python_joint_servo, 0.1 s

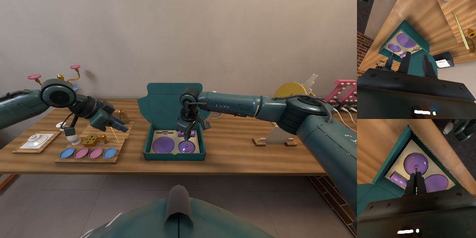R joints 84 19 -92 88 -96 86 -166, 474 -40 99, 0 0 -100, -82 58 0, 5. L joints 77 70 -73 119 92 -66 -8, 447 220 195, 30 -41 -86, 82 57 1, 30. Torso joints 409. Base. Head 0 41. Camera 113 0 525, 75 0 -66, 0 -100 0
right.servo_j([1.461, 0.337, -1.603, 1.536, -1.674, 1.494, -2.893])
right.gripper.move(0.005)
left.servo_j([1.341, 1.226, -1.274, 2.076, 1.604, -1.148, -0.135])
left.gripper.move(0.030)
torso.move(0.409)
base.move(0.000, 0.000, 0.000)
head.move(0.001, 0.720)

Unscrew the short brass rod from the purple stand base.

right.servo_j([1.457, 0.339, -1.606, 1.539, -1.682, 1.488, -2.874])
right.gripper.move(0.020)
